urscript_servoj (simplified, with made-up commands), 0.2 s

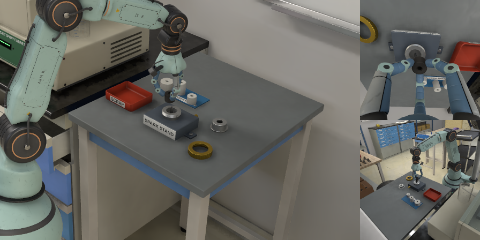R joints 22 5 94 6 68 -87, 423 -156 116, 4 1 -100, 45 89 2, 28, tips 0 -23 146, 17 11 147, -19 11 146. Torso joints 163. Base. Camera -867 -1190 1058, 67 51 -53, 64 -77 6
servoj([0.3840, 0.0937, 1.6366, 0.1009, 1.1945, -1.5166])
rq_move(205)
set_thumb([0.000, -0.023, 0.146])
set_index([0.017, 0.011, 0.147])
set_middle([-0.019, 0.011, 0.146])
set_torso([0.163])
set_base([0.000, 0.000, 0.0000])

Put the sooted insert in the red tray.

servoj([0.3140, 0.0119, 1.7346, 0.1332, 1.0846, -1.4379])
rq_move(232)
set_thumb([0.000, -0.013, 0.143])
set_index([0.006, 0.002, 0.141])
set_middle([-0.009, 0.005, 0.142])
